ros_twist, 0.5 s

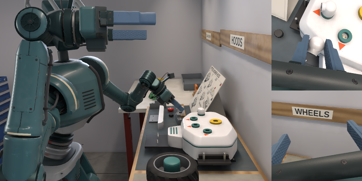R 374 -398 544, 97 22 -7, 23 -94 25, 110. L 459 249 165, 68 15 -72, 22 -98 -1, 30. Base. Camera 424 -925 550, -14 96 -24, 99 13 -7

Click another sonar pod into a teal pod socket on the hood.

right_twist: {linear: {x: 0.000, y: 0.000, z: 0.000}, angular: {x: 0.00, y: 0.00, z: 0.00}}
right_gripper: {position: 0.110}
left_twist: {linear: {x: 0.041, y: -0.121, z: 0.007}, angular: {x: 0.00, y: 0.00, z: 0.08}}
left_gripper: {position: 0.000}
cmd_vel: {linear: {x: 0.000, y: 0.000}, angular: {z: 0.000}}
